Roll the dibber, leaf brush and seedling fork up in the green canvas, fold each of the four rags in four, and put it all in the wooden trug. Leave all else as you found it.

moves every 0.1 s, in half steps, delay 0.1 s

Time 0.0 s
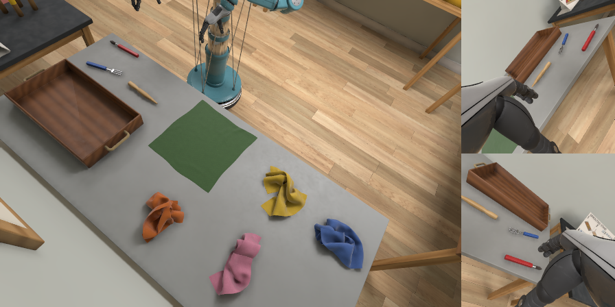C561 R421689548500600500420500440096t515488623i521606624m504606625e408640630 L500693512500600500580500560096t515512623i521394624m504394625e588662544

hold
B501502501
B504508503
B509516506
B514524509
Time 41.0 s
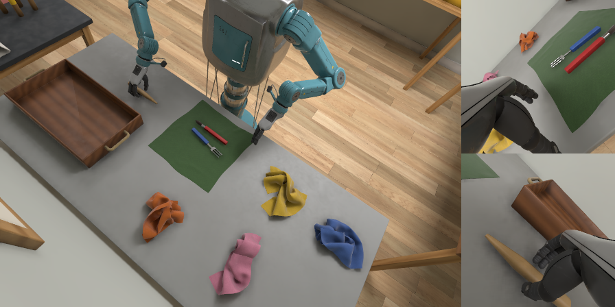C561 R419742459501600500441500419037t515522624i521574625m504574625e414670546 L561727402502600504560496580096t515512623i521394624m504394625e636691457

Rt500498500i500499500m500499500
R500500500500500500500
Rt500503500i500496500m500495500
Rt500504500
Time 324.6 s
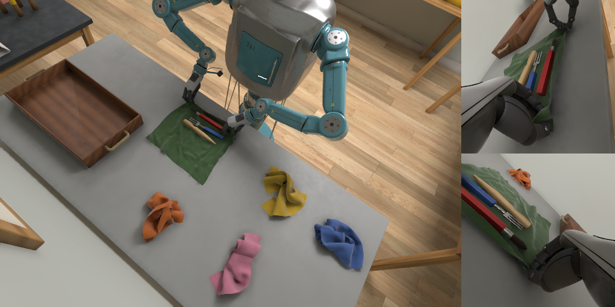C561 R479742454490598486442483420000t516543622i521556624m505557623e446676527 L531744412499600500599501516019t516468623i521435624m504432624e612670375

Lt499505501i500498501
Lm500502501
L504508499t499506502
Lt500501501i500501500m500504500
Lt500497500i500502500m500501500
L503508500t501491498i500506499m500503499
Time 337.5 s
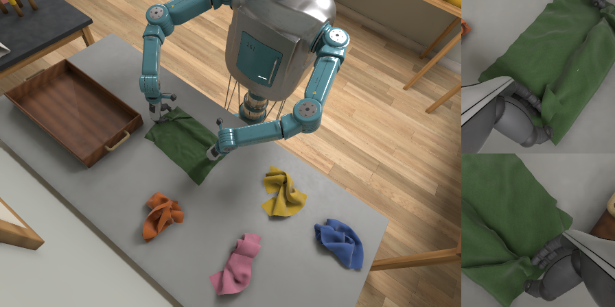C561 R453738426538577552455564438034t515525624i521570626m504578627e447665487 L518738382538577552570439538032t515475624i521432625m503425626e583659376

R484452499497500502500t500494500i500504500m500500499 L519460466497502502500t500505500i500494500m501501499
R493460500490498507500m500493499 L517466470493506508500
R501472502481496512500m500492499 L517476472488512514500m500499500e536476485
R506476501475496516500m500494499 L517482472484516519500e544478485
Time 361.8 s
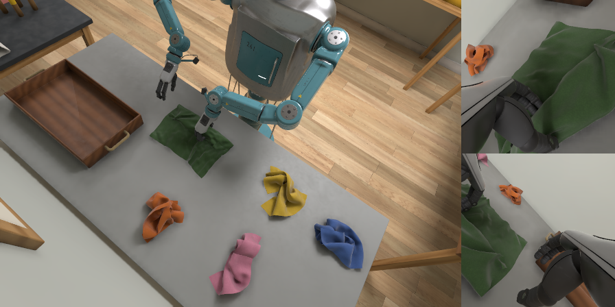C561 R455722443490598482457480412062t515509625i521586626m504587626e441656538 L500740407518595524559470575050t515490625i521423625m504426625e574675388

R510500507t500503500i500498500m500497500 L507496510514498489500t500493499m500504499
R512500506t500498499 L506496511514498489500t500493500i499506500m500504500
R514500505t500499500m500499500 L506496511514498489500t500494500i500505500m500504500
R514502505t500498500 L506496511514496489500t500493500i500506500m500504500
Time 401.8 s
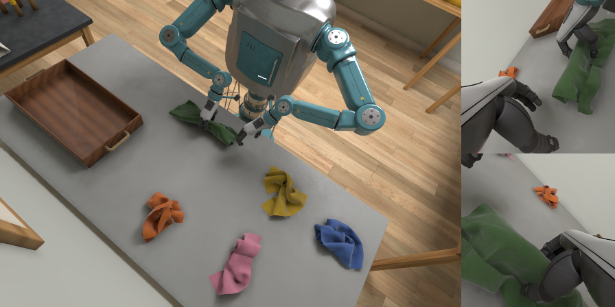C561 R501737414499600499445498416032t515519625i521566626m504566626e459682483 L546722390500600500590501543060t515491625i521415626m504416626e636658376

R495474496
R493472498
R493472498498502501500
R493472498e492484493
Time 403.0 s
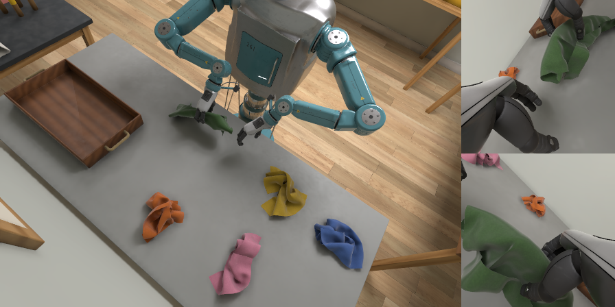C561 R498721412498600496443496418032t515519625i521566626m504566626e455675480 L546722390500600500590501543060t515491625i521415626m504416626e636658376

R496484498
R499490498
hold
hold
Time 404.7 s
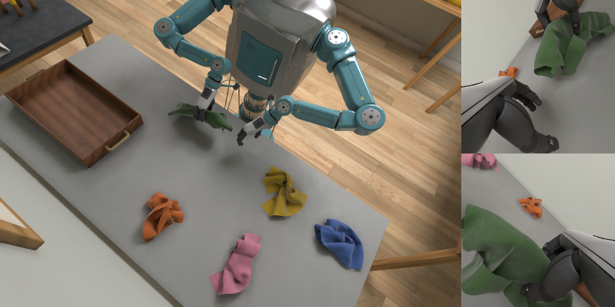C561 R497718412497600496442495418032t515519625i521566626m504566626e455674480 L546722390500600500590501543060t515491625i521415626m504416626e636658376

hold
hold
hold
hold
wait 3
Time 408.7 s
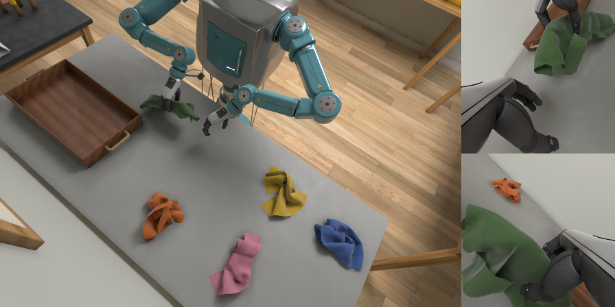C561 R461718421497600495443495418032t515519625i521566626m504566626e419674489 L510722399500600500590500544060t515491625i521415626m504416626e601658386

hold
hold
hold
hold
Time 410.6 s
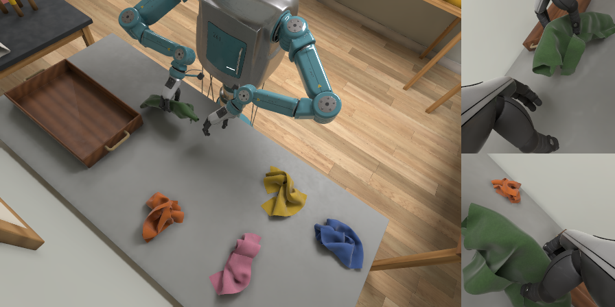C561 R461718421497600496443495418032t515519625i521566626m504566626e419674489 L510722399500600500590501544060t515491625i521415626m504416626e600658386

hold
hold
hold
hold
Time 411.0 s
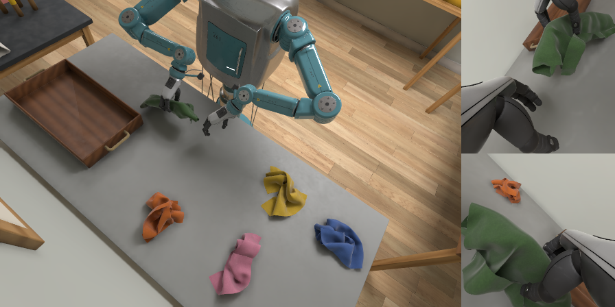C561 R461718421497600496443495418032t515519625i521566626m504566626e419674489 L510722399500600500590501544060t515491625i521415626m504416626e600658386

hold
hold
hold
hold
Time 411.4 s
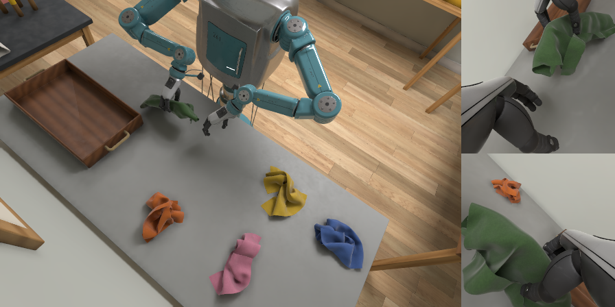C561 R461718421497600496443495418032t515519625i521566626m504566626e419674489 L510722399500600500590500544060t515491625i521415626m504416626e600658386

hold
hold
hold
hold
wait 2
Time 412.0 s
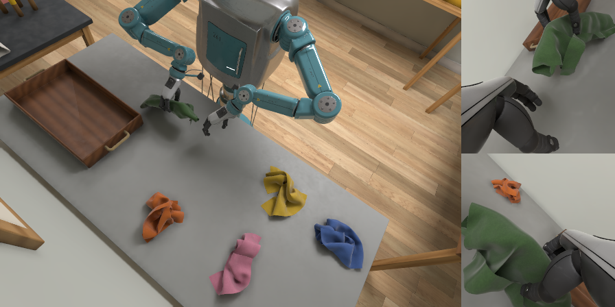C561 R461718421497600496443495418032t515519625i521566626m504566626e419674489 L510722399500600500590500544060t515491625i521415626m504416626e600658386

R494486505
R486472508
R482462509
R479460508
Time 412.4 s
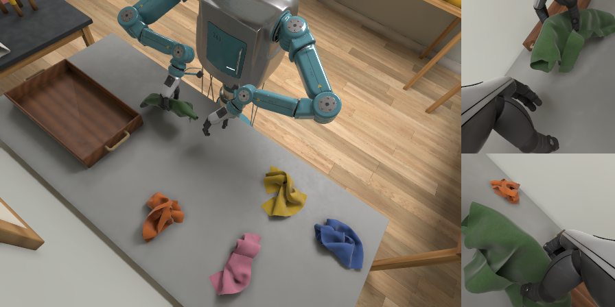C561 R460715422497600495443495418032t515519625i521566626m504566626e418673490 L510722399500600500590501544060t515491625i521415626m504416626e600658386

R476460511
R473462510
R468466511
R466468511
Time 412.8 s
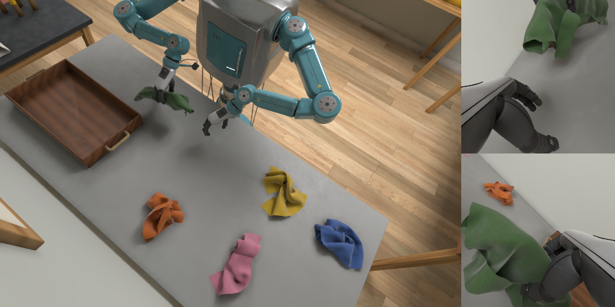C561 R455707424497600495443495418032t515519625i521566626m504566626e414668493 L510722399500600500590501544060t515491625i521415626m504416626e600658386

R461472512e477474530
R456474511e477472532
R448476511
R443478510
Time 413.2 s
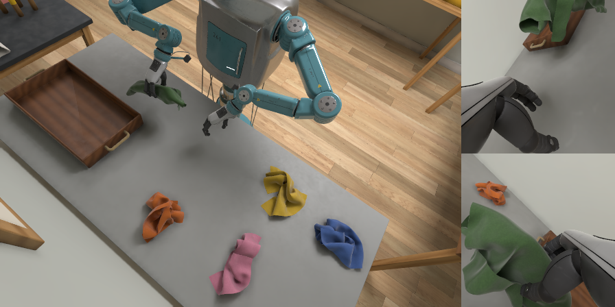C561 R447701426497600496443495418032t515519625i521566626m504566626e409663499 L510722399500600500590501544060t515491625i521415626m504416626e600658386

R437480509
R432482509
R429484508
R428488507
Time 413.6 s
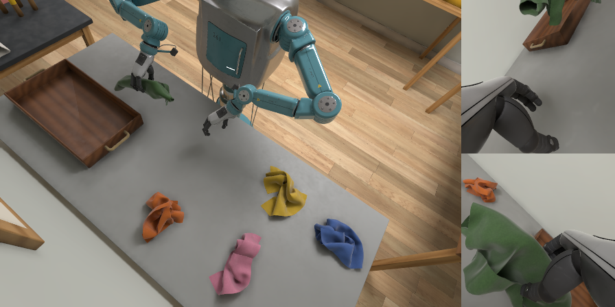C561 R434697428497600496443495418032t515519625i521566626m504566626e405660509 L510722399500600500590501544060t515491625i521415626m504416626e600658386

R428492504
R430496503
R428498501e494484532
R427500499
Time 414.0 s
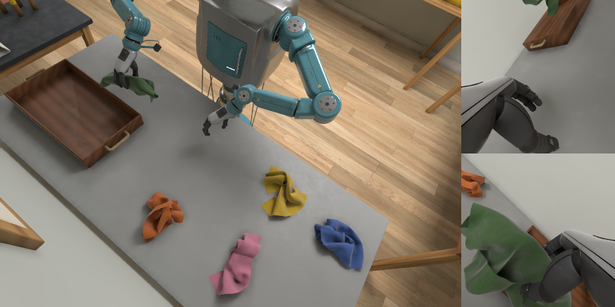C561 R419695429498600496443495418032t515519625i521566626m504566626e403657517 L510722399500600500590501544060t515491625i521415626m504416626e600658386

R425500496
R426500495
R427498492
R427498492
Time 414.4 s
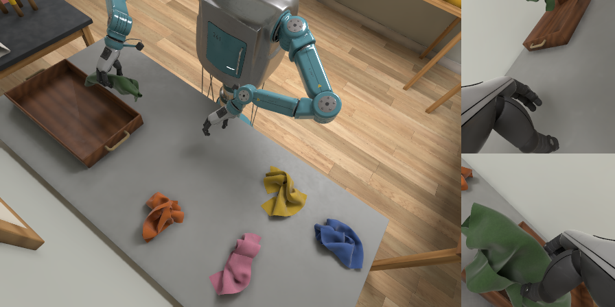C561 R404696428498600496443495418032t515519625i521566626m504566626e402655522 L510722399500600500590500544060t515491625i521415626m504416626e600658386

R429500488
R432500486
R435500483
R437504482
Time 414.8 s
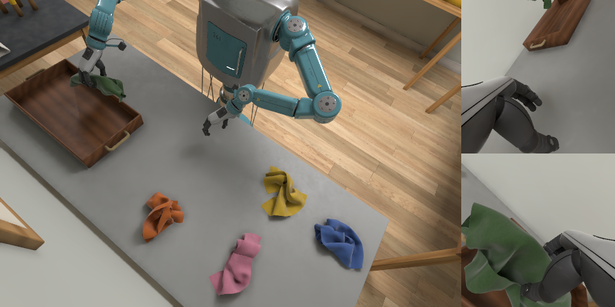C561 R389696426498600496443495418032t515519625i521566626m504566626e402654521 L510722399500600500590500544060t515491625i521415626m504416626e600658386

R437510479
R436516478
R442522476
R452526479
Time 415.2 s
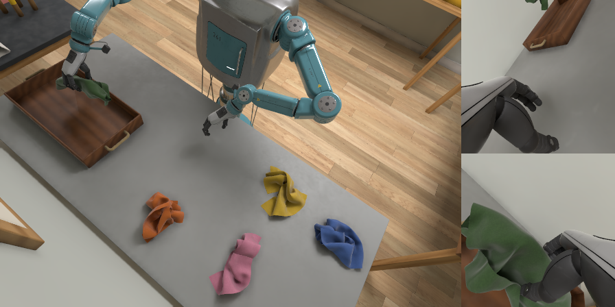C561 R376698421498600496443495418032t515519625i521566626m504566626e403655515 L510722399500600500590501544060t515491625i521415626m504416626e600658386

R464530482e506504471
R475530486
R482534489498502504500
R486540491
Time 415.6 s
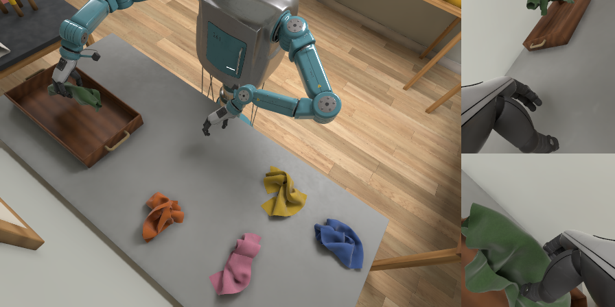C561 R368704417498600496443495418032t515519625i521566626m504566626e404656509 L510722399500600500590500544060t515491625i521415626m504416626e600658386

R490542493
R492542493498502501500
R495542496
R496540498498502501500
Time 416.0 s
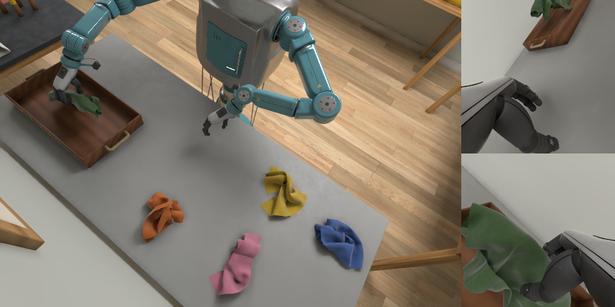C561 R365712416496600495442494419032t515519625i521566626m504566626e406660506 L510722399500600500590501544060t515491625i521415626m504416626e600658386

R499526498
hold
hold
hold
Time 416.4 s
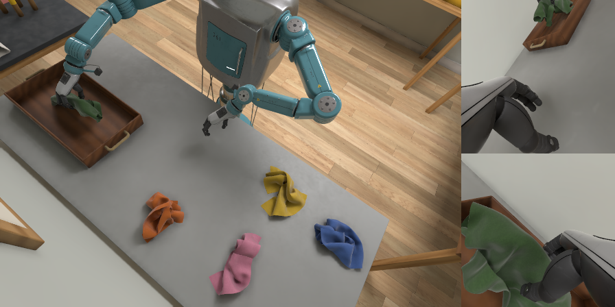C561 R365718415496600494441493420032t515519625i521566626m504566626e407663505 L510722399500600500590500544060t515491625i521415626m504416626e600658386

hold
hold
hold
hold
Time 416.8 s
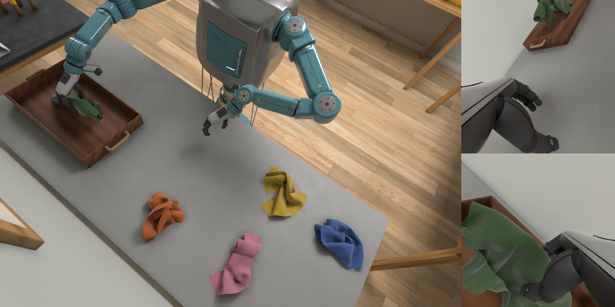C561 R365718415496600494441493420032t515519625i521566626m504566626e407663505 L510722399500600500590500544060t515491625i521415626m504416626e600658386

hold
hold
hold
hold
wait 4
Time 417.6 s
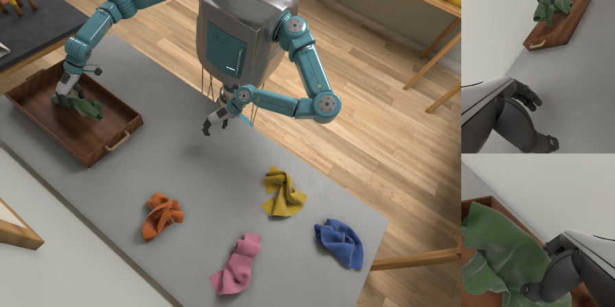C561 R365718415496600494441493420032t515519625i521566626m504566626e407663505 L510722399500600500590500544060t515491625i521415626m504416626e600658386

hold
hold
hold
hold
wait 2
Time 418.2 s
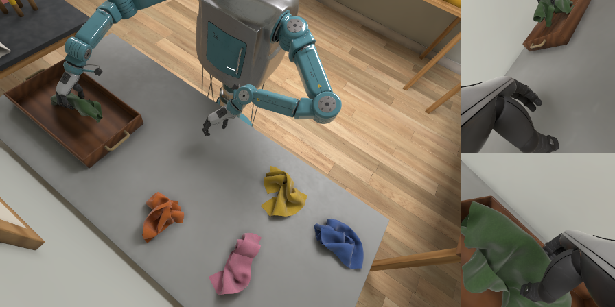C561 R365718415496600494441493420032t515519625i521566626m504566626e407663505 L510722399500600500590500544060t515491625i521415626m504416626e600658386

hold
hold
hold
hold
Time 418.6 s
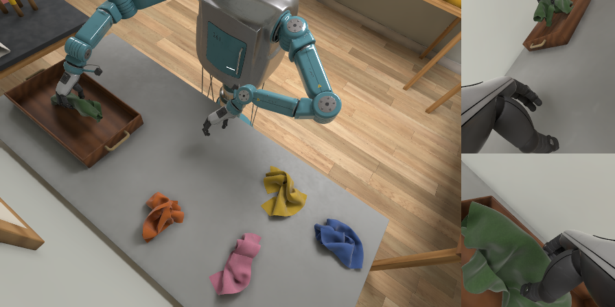C561 R365718415496600494441493420032t515519625i521566626m504566626e407663505 L510722399500600500590500544060t515491625i521415626m504416626e600658386

hold
hold
hold
hold
hold
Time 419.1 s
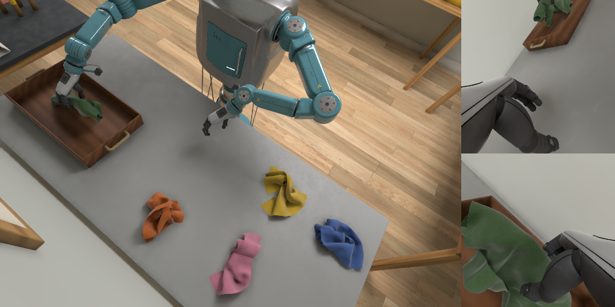C561 R365718415496600494441493420032t515519625i521566626m504566626e407663505 L510722399500600500590500544060t515491625i521415626m504416626e600658386

hold
hold
hold
hold
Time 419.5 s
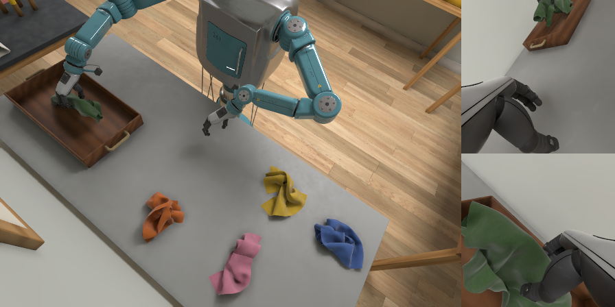C561 R365718415496600494441493420032t515519625i521566626m504566626e407663505 L510722399500600500590500544060t515491625i521415626m504416626e600658386

hold
hold
hold
hold
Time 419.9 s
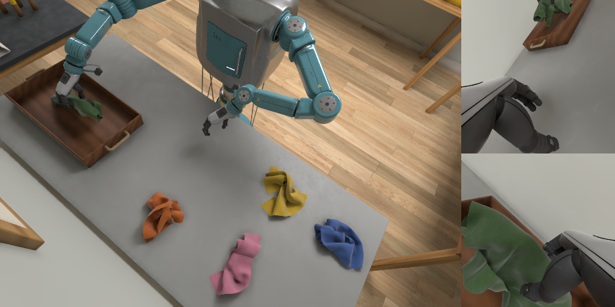C561 R365718415496600494441493420032t515519625i521566626m504566626e407663505 L510722399500600500590500544060t515491625i521415626m504416626e600658386

R501502502
R501506502
R500510500
R500512500
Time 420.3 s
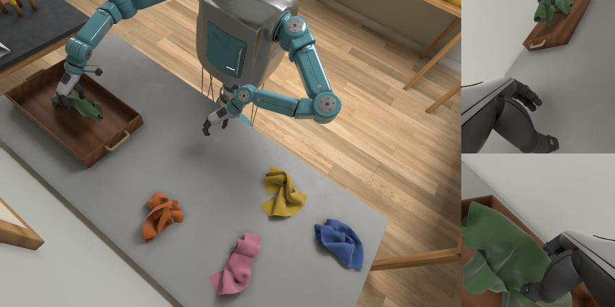C561 R365719415496600494441493420032t515519625i521566626m504566626e407663505 L510722399500600500590500544060t515491625i521415626m504416626e600658386

R502512499
R502510499
R502510499
R502510499
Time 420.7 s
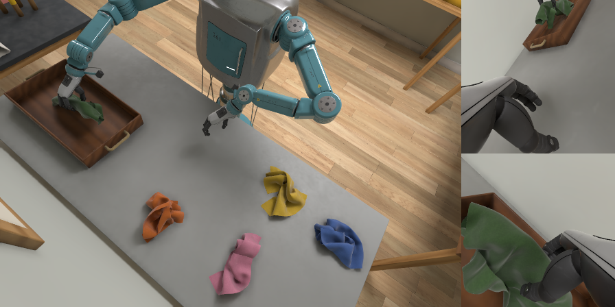C561 R365721415496600494441493420032t515519625i521566626m504566626e408664504 L510722399500600500590500544060t515491625i521415626m504416626e600658386

R503512500
R503512500
R503512500
R502510499
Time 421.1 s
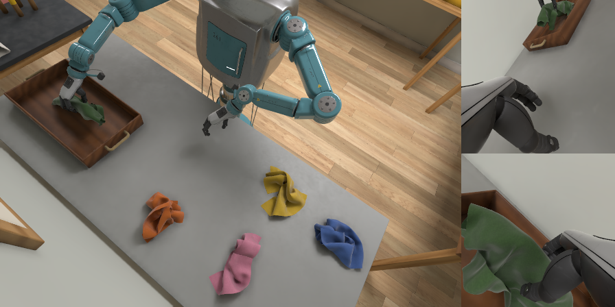C561 R365724415496600494441493420032t515519625i521566626m504566626e408665504 L510722399500600500590500544060t515491625i521415626m504416626e600658386

R502510499
R503510500
R503510500
R503510500
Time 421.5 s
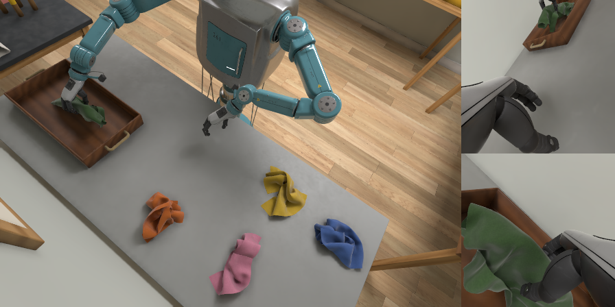C561 R366726415496600494441493420032t515519625i521566626m504566626e409666504 L510722399500600500590500544060t515491625i521415626m504416626e600658386

R504510502
R505510504
R505510504
R507508502
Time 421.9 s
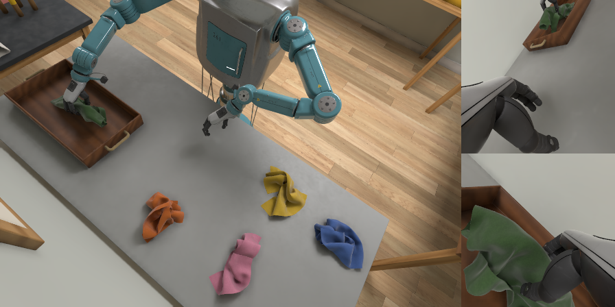C561 R367729416496600494441493420031t516520625i521565626m504567626e409667504 L510722399500600500590500544060t515491625i521415626m504416626e600658386

R507508502
R505510504
R505510504
R506508505
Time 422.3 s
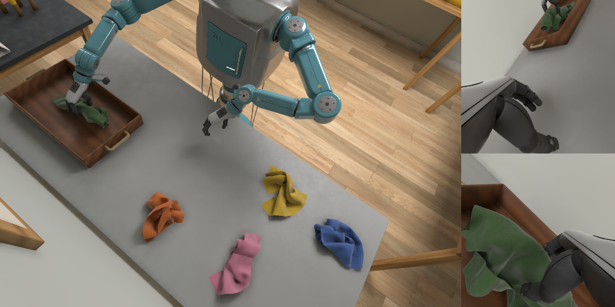C561 R368731416496600494441493420031t516520625i521565626m504567626e409669505 L510722399500600500590500544060t515491625i521415626m504416626e600658386

R509506506
R509506506
R508506507
R508506507
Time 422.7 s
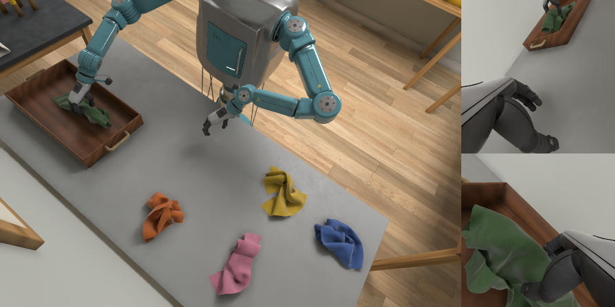C561 R369732417496600494441493420031t516520625i521565626m504567626e409669506 L510722399500600500590501544060t515491625i521415626m504416626e600658386

R508506507e496496508
R509506506
R509504506
R508504507
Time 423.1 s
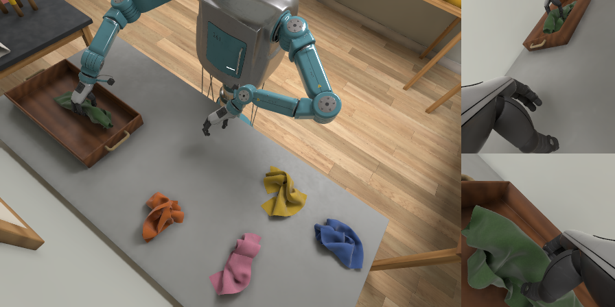C561 R371734419496600494441493420031t516520625i521565626m504567626e409669508 L510722399500600500590500544060t515491625i521415626m504416626e600658386

R506504508
R509504508
R509504508
R509502508
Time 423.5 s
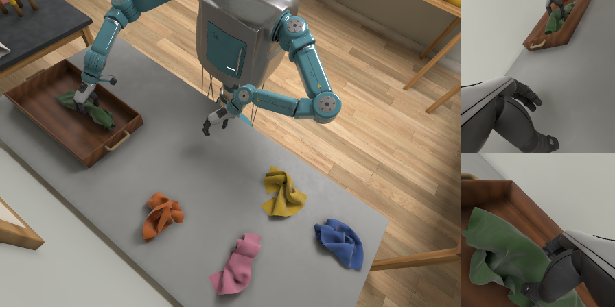C561 R373735420496600494441493419031t516521624i521565626m504567626e408670510 L510722399500600500590500544060t515491625i521415626m504416626e600658386

R508502507
R509502508
R507504510
R507504510
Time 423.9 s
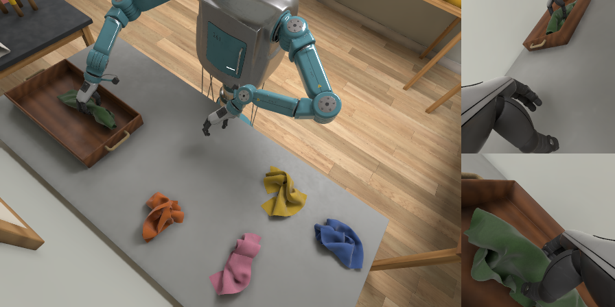C561 R374735422496600494441493420030t516521624i521565626m504567626e408670512 L510722399500600500590500544060t515491625i521415626m504416626e600658386

R508504507
R508502507m500497499
R509502508i500496499
R509502508t500504500
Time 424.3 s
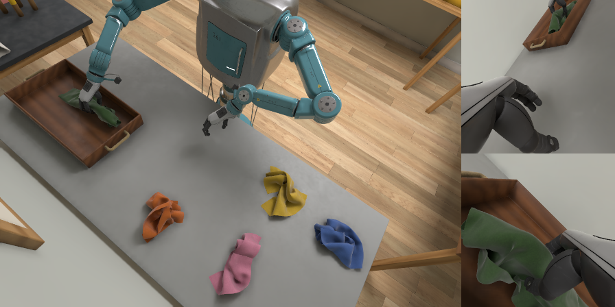C561 R376736424496600494441493420016t516530623i521561625m504562625e408671515 L510722399500600500590500544060t515491625i521415626m504416626e600658386

R509502508
R507502510m500497500
Rt500506499i499495499m500496499
hold
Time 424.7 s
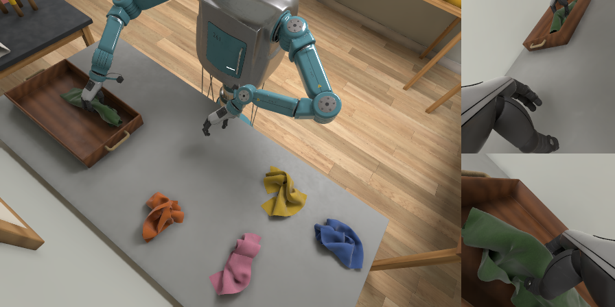C561 R378737425496600494441493419017t516530623i521561625m504562625e408671517 L510722399500600500590501544060t515491625i521415626m504416626e600658386

Rm500496499
Rt500505499i500496499m500497499
hold
Rm500497499
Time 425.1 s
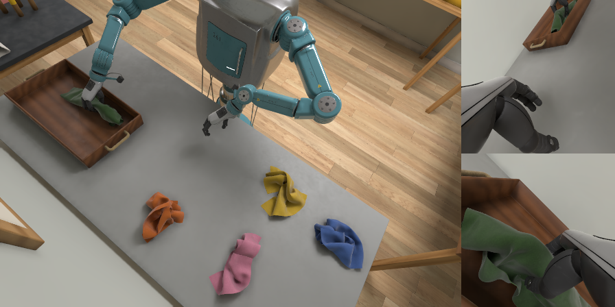C561 R378737426496600494441493420012t516532623i521558625m504560625e408671517 L510722399500600500590500544060t515491625i521415626m504416626e600658386

Rt500504499
Ri500498500m500498500
Rt500502500i500499500
Rt500501500
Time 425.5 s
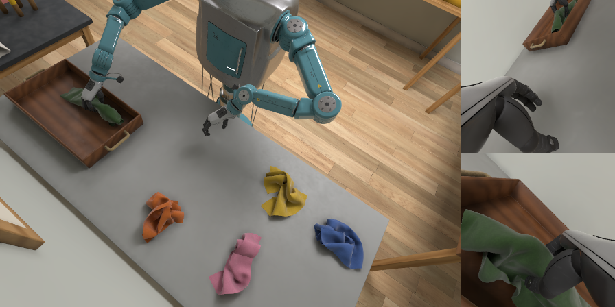C561 R378737425496600494441493420012t516532623i521558625m504559625e408671517 L510722399500600500590501544060t515491625i521415626m504416626e600658386

Ri500499500
Rt500501500
Rt500500501m500499500
Ri500499500
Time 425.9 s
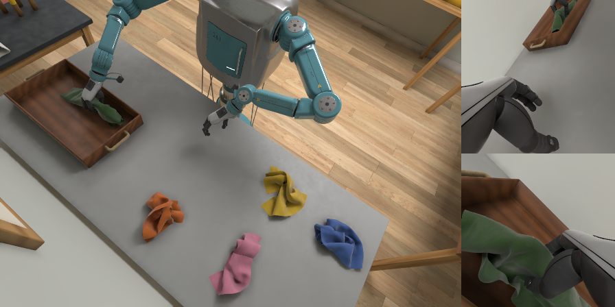C561 R378737425496600494441493420013t515531624i521558625m504559625e408671517 L510722399500600500590500544060t515491625i521415626m504416626e600658386

hold
Rm500498500
R501500502i500498500m500497500
R504502502
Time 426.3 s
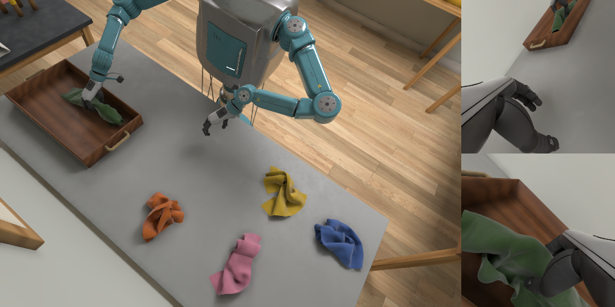C561 R378737425496600494441493420014t515530625i521558626m504559626e408671517 L510722399500600500590500544060t515491625i521415626m504416626e600658386

R505504504t500503499
R504506505
R504506505i500498499
R505508504m500498499
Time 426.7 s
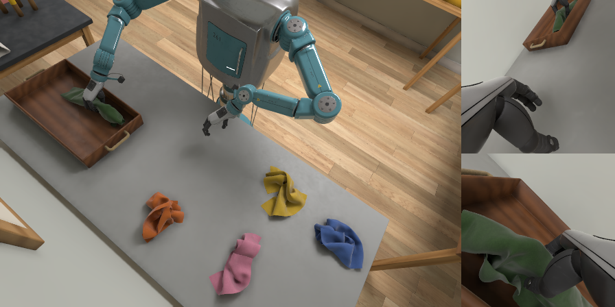C561 R378738426496600494441493420013t515530624i521558626m504558626e408671518 L510722399500600500590501544060t515491625i521415626m504416626e600658386

R504508502
R501510502
R501510502
R501510502
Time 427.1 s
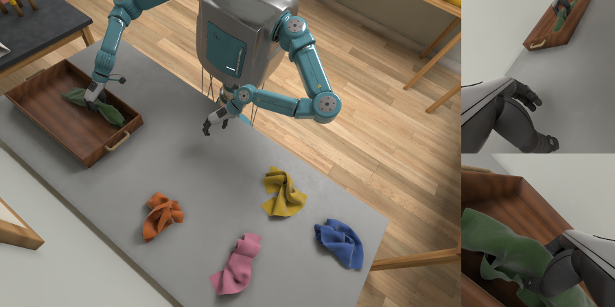C561 R379740427496600494441493420012t515530624i521557625m504557626e408672518 L510722399500600500590501544060t515491625i521415626m504416626e600658386

R501508502
R500508500
R500508500
R500500500
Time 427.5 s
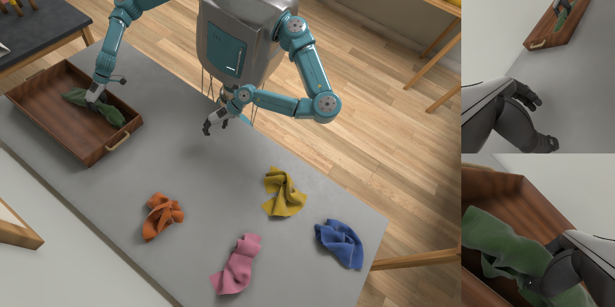C561 R379741427496600494441493420012t515531624i521557625m504557625e408673518 L510722399500600500590501544060t515491625i521415626m504416626e600658386

hold
hold
hold
hold
hold
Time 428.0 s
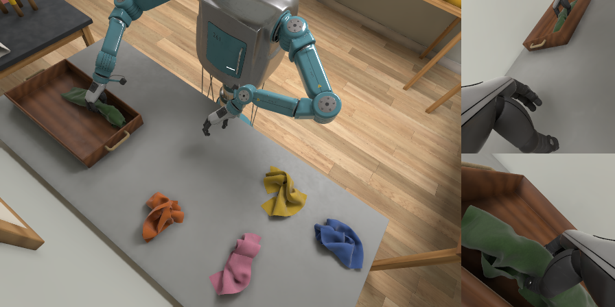C561 R379741427496600494441493420011t515531624i521557625m504557625e408673518 L510722399500600500590501544060t515491625i521415626m504416626e600658386

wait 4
Rt501500500i500501500m500501500
Rt500496500i500507500m500507500
Rt500494500i500511500m500511500
Rt500494500i500511500m500511500
Rt500495500
